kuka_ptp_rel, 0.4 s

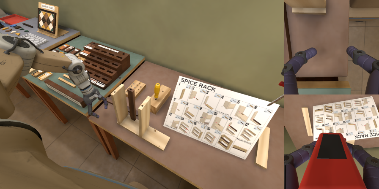R joints 141 7 -122 80 -70 41 76, 465 -150 506, 24 1 -97, 10 99 4, 34, tips 0 -27 145, 0 24 146. L joints 76 60 -119 69 -44 24 107, 346 465 80, 0 -31 -95, -100 -3 1, 52, tips 0 34 146, 0 -34 146. Torso joints 625. Base. Camera 86 44 713, 57 34 -74, 52 -86 0

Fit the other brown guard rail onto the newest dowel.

R: PTP_REL {A1 0.03, A2 -0.03, A3 0.05, A4 0.04, A5 -0.02, A6 -0.01, A7 0.06}
R: GRIP(19.4)
L: PTP_REL {A1 -1.25, A2 -2.34, A3 -0.07, A4 -5.53, A5 0.63, A6 4.58, A7 -1.23}
L: GRIP(51.9)
